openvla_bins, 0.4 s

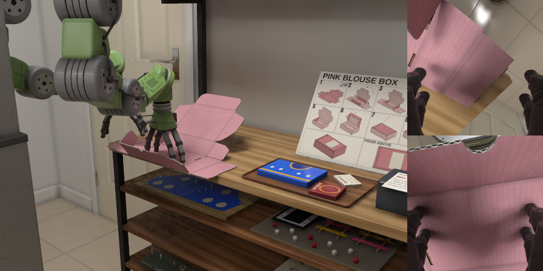R -129 64 1494, 2 96 28, -65 -20 73, 126, tips 18 -74 147, 18 74 147, -18 74 147, -18 -74 147. L -289 -13 1646, 9 94 34, -99 4 16, 126, tips 19 75 147, 18 -74 147, -18 -75 146, -18 74 146. Base. Camera 1266, -1 -96 -28

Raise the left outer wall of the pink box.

128 128 128 128 128 128 238 128 128 128 128 128 128 128 128 128 128 128 128 71 121 160 95 169 116 255 128 128 128 128 128 128 128 128 128 128 128 128 128 128 128
